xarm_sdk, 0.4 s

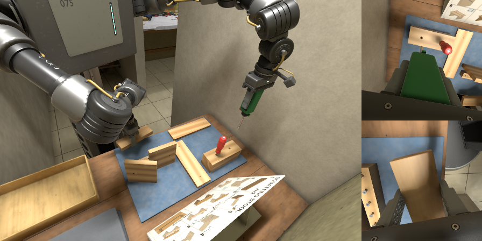R 250 -22 91, 0 0 -100, -98 18 0, 55. L 652 255 361, 1 0 -100, -39 -92 0, 42. Base. Camera 712 -336 723, -38 63 -68, 81 58 9
right.set_servo_cartesian([250.3, -22.3, 91.3, -179.9, 0.0, -100.6])
right.set_gripper_position(422)
left.set_servo_cartesian([651.6, 255.1, 361.1, -179.7, -0.3, -23.2])
left.set_gripper_position(323)
base.move(0.0, 0.0, 0.0)

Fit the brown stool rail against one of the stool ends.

right.set_servo_cartesian([239.5, -38.0, 101.3, -180.2, -0.2, -87.6])
right.set_gripper_position(347)
left.set_servo_cartesian([651.2, 255.3, 362.4, -179.7, -0.3, -23.2])
left.set_gripper_position(249)
